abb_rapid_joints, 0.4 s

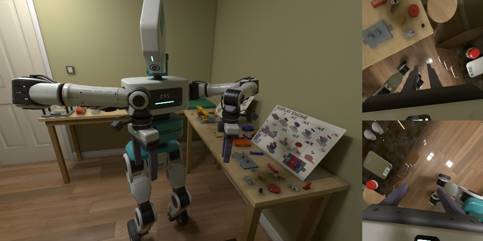R joints 116 48 -105 118 -73 86 -33, 386 -189 184, 0 0 -100, -98 -18 0, 100. L joints 102 36 -95 102 -80 90 -59, 449 141 163, 0 0 -100, 82 -57 0, 30. Torso joints 340. Base. Camera 870 -328 563, -80 47 -36, 50 87 2
T_ROB_R: MoveAbsJ [115.6,48.0,-104.7,118.1,-72.9,86.2,-32.9], vmax, fine, tool0;
T_ROB_R: g_MoveTo 100.2;
T_ROB_L: MoveAbsJ [102.3,35.8,-95.3,101.9,-79.9,90.1,-59.3], vmax, fine, tool0;
T_ROB_L: g_MoveTo 29.9;
Set_torso [340.3];
Set_base [0.0,0.0,0.0];

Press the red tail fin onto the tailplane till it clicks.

T_ROB_R: MoveAbsJ [115.7,48.1,-104.7,118.5,-73.0,86.1,-32.7], vmax, fine, tool0;
T_ROB_L: MoveAbsJ [102.3,35.8,-95.3,102.0,-79.9,90.1,-59.2], vmax, fine, tool0;
Set_base [93.8,9.6,11.7];
